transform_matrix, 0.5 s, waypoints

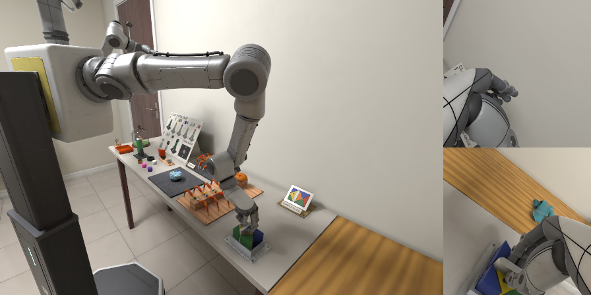R 231 -611 66, 1 -5 -100, -28 -96 4, 10, tips 17 39 134, 26 65 135, 7 65 135, -12 46 60. L 573 70 633, 46 -84 -29, -79 -53 31, 104, tips 9 10 133, 25 -112 135, 6 -113 135, -11 -113 131. Base. Camera -318 -827 570, 81 47 -35, 51 -86 2
right matrix: 0.960 -0.280 0.013 0.231 -0.279 -0.959 -0.046 -0.611 0.026 0.041 -0.999 0.066; gripper: 0.010; thumb: 0.017 0.039 0.134; index: 0.026 0.065 0.135; middle: 0.007 0.065 0.135; ring: -0.012 0.046 0.060
left matrix: 0.413 -0.789 0.455 0.573 -0.089 -0.532 -0.842 0.070 0.906 0.307 -0.290 0.633; gripper: 0.104; thumb: 0.009 0.010 0.133; index: 0.025 -0.112 0.135; middle: 0.006 -0.113 0.135; ring: -0.011 -0.113 0.131
base: 0.000 0.000 0.000

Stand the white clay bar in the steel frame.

right matrix: 0.960 -0.279 0.012 0.231 -0.279 -0.959 -0.047 -0.611 0.025 0.042 -0.999 0.066; gripper: 0.013; thumb: 0.017 0.037 0.134
left matrix: 0.413 -0.788 0.455 0.573 -0.088 -0.532 -0.842 0.070 0.906 0.308 -0.289 0.633
